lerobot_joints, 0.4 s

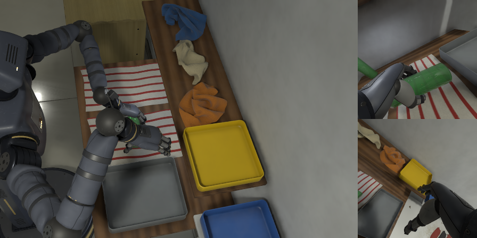R joints 136 61 -88 106 -83 98 -135, 453 -286 1392, 0 0 -100, 100 0 0, 96, tips 15 -12 123, 21 106 124, 4 106 125, -13 107 122, -28 104 102. L joints 69 40 -101 121 16 -63 103, 485 51 941, 11 -28 -95, -99 5 -12, 49, tips 15 -16 124, 21 -82 125, 4 -80 125, -12 -79 122, -27 -84 109. Torso joints 782. Base. Camera 297 -816 2424, 23 50 -84, 97 -23 12
{"right_j1.pos": 135.8, "right_j2.pos": 61.0, "right_j3.pos": -87.7, "right_j4.pos": 105.6, "right_j5.pos": -83.2, "right_j6.pos": 98.5, "right_j7.pos": -134.7, "right_grip.pos": 100, "right_thumb_x.pos": 14.9, "right_thumb_y.pos": -12.0, "right_thumb_z.pos": 123.1, "right_index_x.pos": 21.1, "right_index_y.pos": 105.6, "right_index_z.pos": 124.2, "right_middle_x.pos": 3.9, "right_middle_y.pos": 106.3, "right_middle_z.pos": 125.3, "right_ring_x.pos": -12.5, "right_ring_y.pos": 106.7, "right_ring_z.pos": 121.6, "right_little_x.pos": -28.1, "right_little_y.pos": 104.4, "right_little_z.pos": 102.2, "left_j1.pos": 69.0, "left_j2.pos": 40.2, "left_j3.pos": -101.0, "left_j4.pos": 120.5, "left_j5.pos": 15.9, "left_j6.pos": -63.5, "left_j7.pos": 103.2, "left_grip.pos": 51, "left_thumb_x.pos": 14.7, "left_thumb_y.pos": -16.5, "left_thumb_z.pos": 124.0, "left_index_x.pos": 20.5, "left_index_y.pos": -81.7, "left_index_z.pos": 125.3, "left_middle_x.pos": 4.0, "left_middle_y.pos": -80.0, "left_middle_z.pos": 124.9, "left_ring_x.pos": -12.1, "left_ring_y.pos": -78.6, "left_ring_z.pos": 121.6, "left_little_x.pos": -27.0, "left_little_y.pos": -84.3, "left_little_z.pos": 109.2, "t1.pos": 781.9, "forward.pos": 0.0, "left.pos": 0.0, "turn_left.pos": 0.0}

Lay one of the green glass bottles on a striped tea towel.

{"right_j1.pos": 135.9, "right_j2.pos": 61.1, "right_j3.pos": -87.7, "right_j4.pos": 105.7, "right_j5.pos": -83.2, "right_j6.pos": 98.5, "right_j7.pos": -134.7, "right_grip.pos": 100, "right_thumb_x.pos": 14.9, "right_thumb_y.pos": -12.0, "right_thumb_z.pos": 123.1, "right_index_x.pos": 21.1, "right_index_y.pos": 105.6, "right_index_z.pos": 124.3, "right_middle_x.pos": 3.9, "right_middle_y.pos": 106.3, "right_middle_z.pos": 125.3, "right_ring_x.pos": -12.6, "right_ring_y.pos": 106.7, "right_ring_z.pos": 121.6, "right_little_x.pos": -28.2, "right_little_y.pos": 104.3, "right_little_z.pos": 102.2, "left_j1.pos": 64.0, "left_j2.pos": 40.0, "left_j3.pos": -100.1, "left_j4.pos": 118.2, "left_j5.pos": 12.5, "left_j6.pos": -61.0, "left_j7.pos": 107.2, "left_grip.pos": 36, "left_thumb_x.pos": 16.3, "left_thumb_y.pos": -52.0, "left_thumb_z.pos": 113.1, "left_index_x.pos": 20.2, "left_index_y.pos": -58.2, "left_index_z.pos": 121.2, "left_middle_x.pos": 4.3, "left_middle_y.pos": -70.5, "left_middle_z.pos": 123.0, "left_ring_x.pos": -12.0, "left_ring_y.pos": -73.4, "left_ring_z.pos": 121.0, "left_little_x.pos": -27.5, "left_little_y.pos": -84.1, "left_little_z.pos": 109.3, "t1.pos": 782.0, "forward.pos": 0.0, "left.pos": 0.0, "turn_left.pos": 0.0}
